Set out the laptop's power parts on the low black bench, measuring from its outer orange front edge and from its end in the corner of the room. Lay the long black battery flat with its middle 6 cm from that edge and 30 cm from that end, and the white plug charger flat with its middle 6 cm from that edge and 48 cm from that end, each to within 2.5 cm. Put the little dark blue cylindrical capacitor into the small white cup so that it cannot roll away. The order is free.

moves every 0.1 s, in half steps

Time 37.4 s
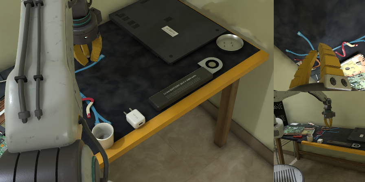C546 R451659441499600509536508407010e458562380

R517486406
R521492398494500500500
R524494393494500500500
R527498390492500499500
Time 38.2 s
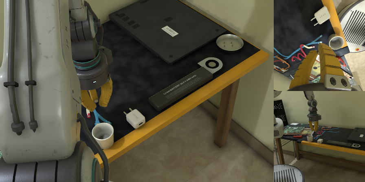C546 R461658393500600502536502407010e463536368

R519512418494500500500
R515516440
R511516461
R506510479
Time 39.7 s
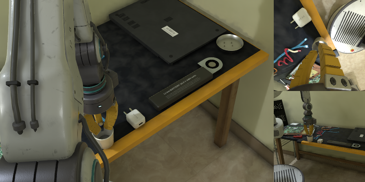C546 R464663381500600500536500407010e465537369

R501512502
R501506502
hold
hold
R500500500500500500514
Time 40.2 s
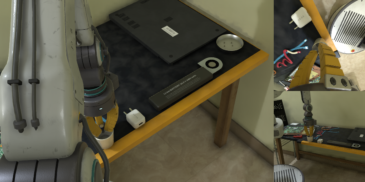C546 R464665382500600500536500407010e465539370

R500500500500500500513
hold
hold
hold
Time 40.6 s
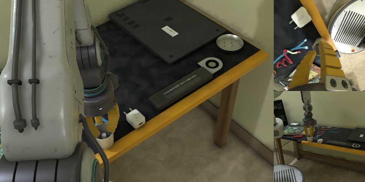C546 R464665382500600500536500407023e465539370

hold
R502496499500500500537
R502478499
R500454497
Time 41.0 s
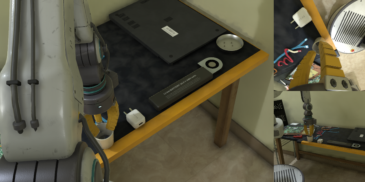C546 R464662382500600500536500407024e465537369

R499432496
R499420496
R500422500
R501432502
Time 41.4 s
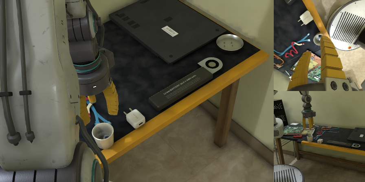C546 R464645381500600500536500407058e465524358

R501446502
R502462499
R502480499
hold
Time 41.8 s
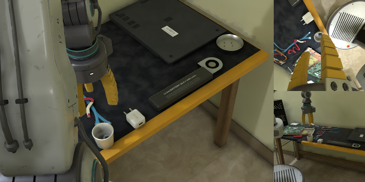C546 R464638381500600500536500407061e465518351

R501500502
hold
hold
hold
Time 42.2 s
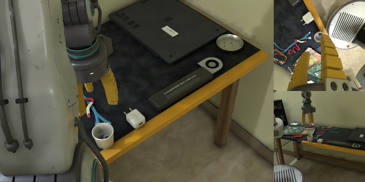C546 R464638381500600500536500407061e465518351

hold
hold
hold
hold
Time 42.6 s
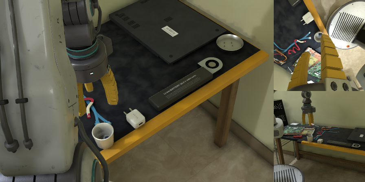C546 R464639381500600500536500407061e465518351

done
